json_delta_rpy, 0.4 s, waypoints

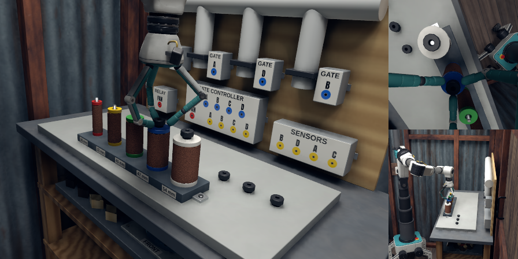R 351 -413 971, 0 0 -100, -17 99 0, 33, tips 0 -23 167, 20 11 168, -20 11 167. Base. Camera -221 -640 1196, 91 24 -32, 28 -96 7

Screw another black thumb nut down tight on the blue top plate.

{"arm": {"position": {"x": 0.0, "y": 0.0, "z": 1.0}, "rotation": {"roll": -0.1, "pitch": 0.1, "yaw": 0.2}, "grip": 0.13, "thumb": {"thumb_x": 0.0, "thumb_y": 5.0, "thumb_z": 0.0}, "index": {"index_x": -5.0, "index_y": -3.0, "index_z": 0.0}, "middle": {"middle_x": 4.0, "middle_y": -2.0, "middle_z": 0.0}}, "base": {"forward": -0.1, "left": 0.1, "turn_left": 0.0}}
